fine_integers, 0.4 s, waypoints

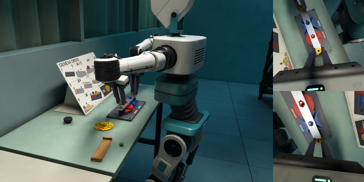R 333 -24 79, 0 0 -100, 95 -31 0, 25. L 275 209 95, 1 -35 -94, -100 0 -1, 25. Base. Camera -387 1173 541, 48 -82 -31, -86 -51 3
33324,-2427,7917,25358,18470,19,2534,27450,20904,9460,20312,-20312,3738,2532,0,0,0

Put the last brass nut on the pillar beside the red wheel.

33298,-2420,7924,25370,18479,27,0,27532,21028,8673,20337,-20289,3746,48,-4,2,1
